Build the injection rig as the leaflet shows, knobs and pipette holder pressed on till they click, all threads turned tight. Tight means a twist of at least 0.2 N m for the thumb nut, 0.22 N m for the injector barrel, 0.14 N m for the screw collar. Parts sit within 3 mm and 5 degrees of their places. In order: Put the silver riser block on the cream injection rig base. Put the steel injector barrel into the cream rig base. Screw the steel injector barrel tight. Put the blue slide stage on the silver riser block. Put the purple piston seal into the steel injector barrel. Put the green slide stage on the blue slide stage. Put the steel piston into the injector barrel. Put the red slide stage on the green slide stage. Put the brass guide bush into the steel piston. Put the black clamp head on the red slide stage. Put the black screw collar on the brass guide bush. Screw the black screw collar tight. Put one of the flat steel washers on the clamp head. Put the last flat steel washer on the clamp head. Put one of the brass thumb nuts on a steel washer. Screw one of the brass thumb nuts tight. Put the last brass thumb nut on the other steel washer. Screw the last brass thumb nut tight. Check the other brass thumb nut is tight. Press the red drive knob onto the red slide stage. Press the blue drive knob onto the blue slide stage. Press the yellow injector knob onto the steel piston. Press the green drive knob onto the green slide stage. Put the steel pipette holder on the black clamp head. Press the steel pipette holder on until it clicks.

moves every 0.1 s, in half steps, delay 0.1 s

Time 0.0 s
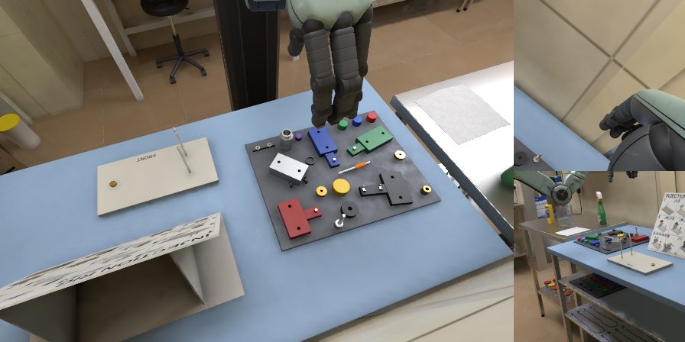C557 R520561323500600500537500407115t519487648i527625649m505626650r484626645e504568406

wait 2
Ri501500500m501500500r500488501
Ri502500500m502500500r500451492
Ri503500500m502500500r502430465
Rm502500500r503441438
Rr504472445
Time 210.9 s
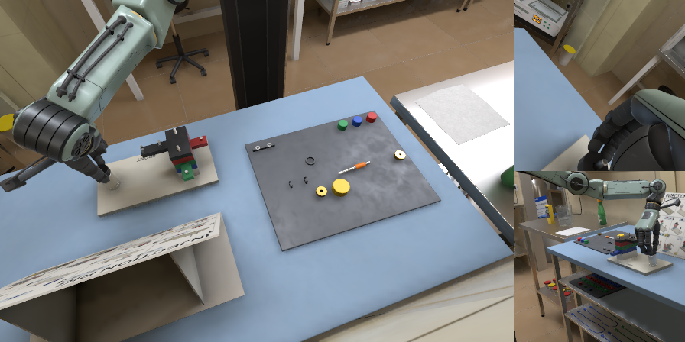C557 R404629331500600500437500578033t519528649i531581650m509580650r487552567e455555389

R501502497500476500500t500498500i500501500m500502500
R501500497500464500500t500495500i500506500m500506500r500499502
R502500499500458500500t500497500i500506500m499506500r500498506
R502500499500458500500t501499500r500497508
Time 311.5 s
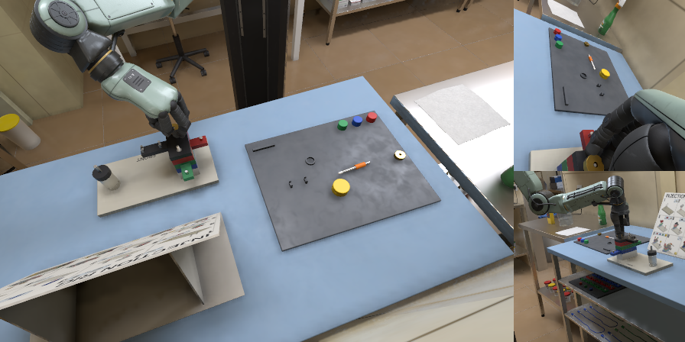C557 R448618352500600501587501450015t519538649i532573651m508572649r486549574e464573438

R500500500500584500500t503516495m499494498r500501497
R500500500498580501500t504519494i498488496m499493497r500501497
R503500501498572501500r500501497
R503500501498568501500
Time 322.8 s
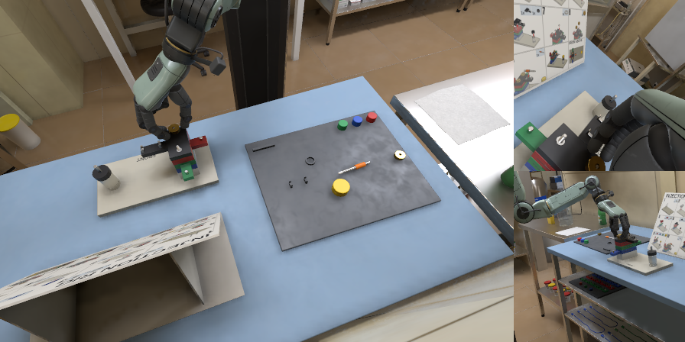C557 R448618353500600501418500443029t519532649i531580650m509580650r486549578e482579457

R501500502500440500500
R500500500498440501500
R498500501497442499500
R498502501499442498500
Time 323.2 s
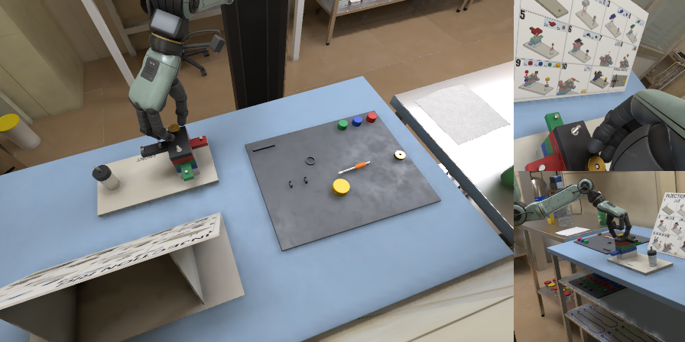C557 R448618353499600500452500412029t519532649i531580650m508580650r486548579e482580462

R498502501499442498500
R498500501499442498500
R498500501499442498500
R498500501500440500500
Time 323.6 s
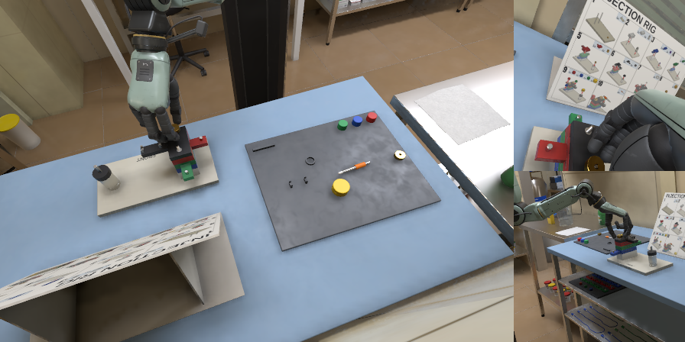C557 R448618353500600500496500400029t519532649i531580650m508580650r486548579e479579459

R500502500502434499500
R499500498501432497500
R497500499501428497500
R497500499502422499500
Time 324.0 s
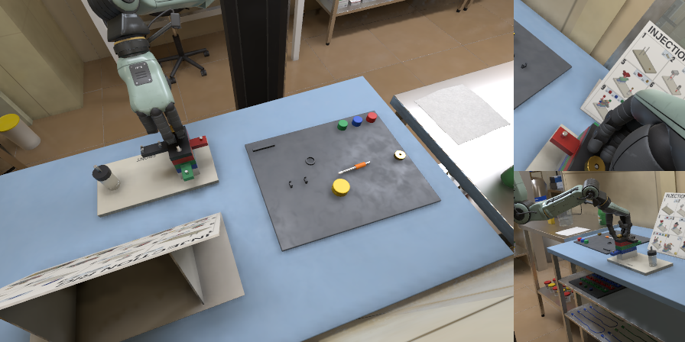C557 R448618353500600499545500411029t519532649i531580650m508580650r486548579e471577449

R497500499502418499500
R500500500502414499500
R500500500502412499500
R502498499502438499500
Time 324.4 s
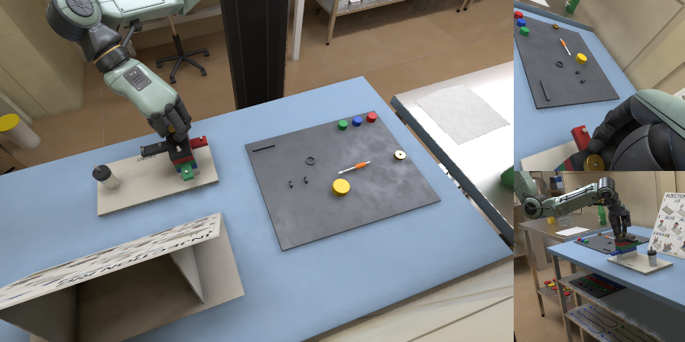C557 R448618353500600499590500456029t519532649i531580650m508580650r486548579e461570432

R502498499502474499500
R501498502
hold
hold
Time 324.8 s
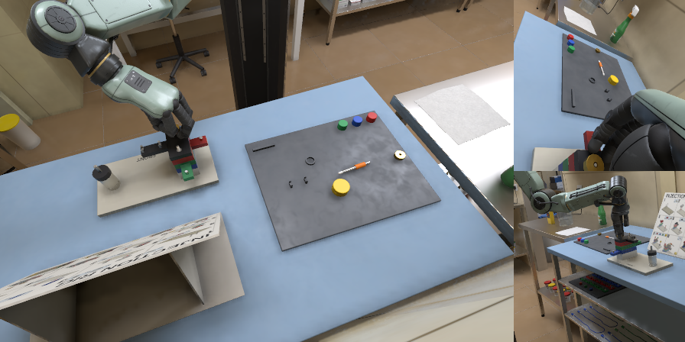C557 R448618352500600499597500475029t519532649i531580650m508580650r486548579e460568429

hold
Rt500502500i500496500m500497500
Rt500505500i500494500m500495500
Ri500494500m500495500
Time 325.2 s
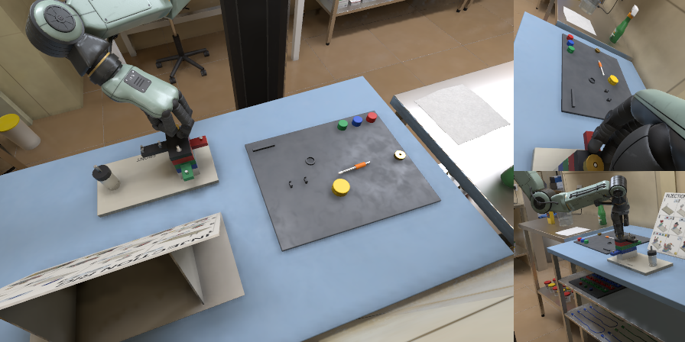C557 R448618352500600500597500475026t519533649i531578650m508578650r486548579e460568429

Rt500504500i500494500m500495500
Rt500499500i500499500m500495500
Rt500499500m500495500
Rt500503499i499496499m500499499
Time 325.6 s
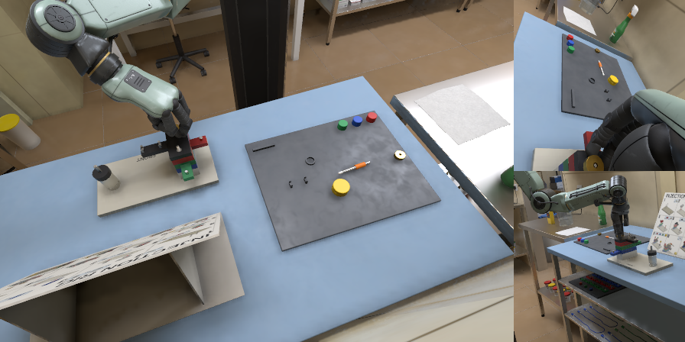C557 R448618352500600500597500475019t519535649i531575651m508572650r486548579e460568429

Rt501509498i499492498m500497498r500500498
Rt501514497i498491498m500495497r500500496
Rt501513497
R498500501500512500500i498492498m499494498r500500497
R500502500500548500500i499491497r500500497
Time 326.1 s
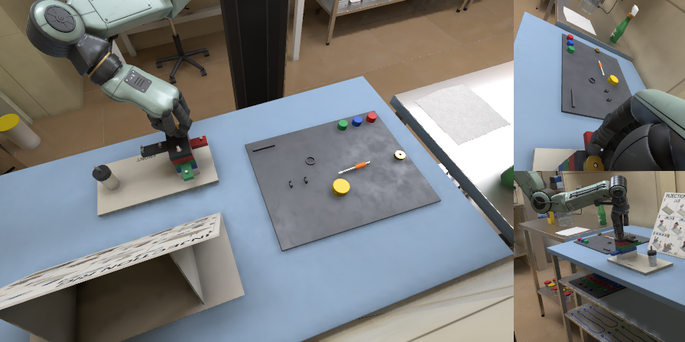C557 R448618352500600500596500474016t519538649i531574651m508572650r486549576e460568430

R500502500500578500500t502513497r500500497
R501500502500586500500t502515496i498490497r500501497
R501500502500584500500t502517495i498490497m500494497r500501497
R500502500500580500500i498489497m500493497r500501497
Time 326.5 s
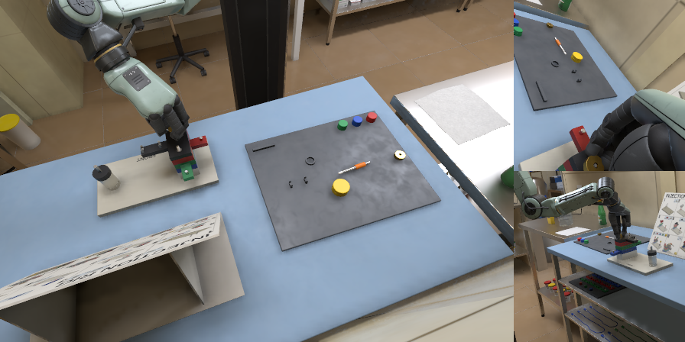C557 R448618353500600501567500426015t519538649i531573651m508571650r486549572e469576445

R503502501499574503500r500501497
R503500501499572503500i497489496
R503502501498568501500
R502502499498564501500t504517495r500502499
